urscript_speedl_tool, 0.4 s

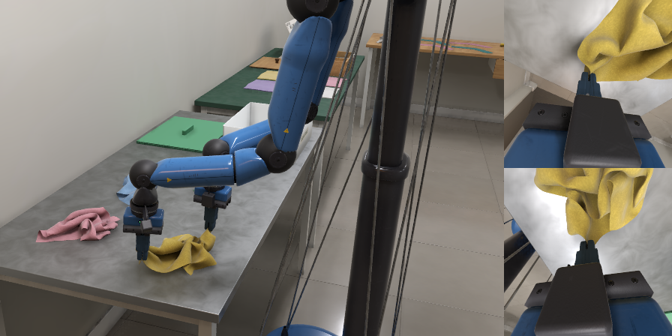R -90 750 1374, -7 100 2, -96 -7 29, 2. L -252 750 1208, -7 100 2, 100 7 6, 2. Base. Camera 1612, 2 38 92, 100 -4 0

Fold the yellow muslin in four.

speedl(in_tool([-0.082, 0.045, -0.086, -0.12, 0.00, 0.00]), a=5) # right
rq_move(255) # right
speedl(in_tool([0.043, 0.003, -0.090, 0.12, 0.03, 0.18]), a=5) # left
rq_move(240) # left
set_base([0.000, 0.000, 0.000])
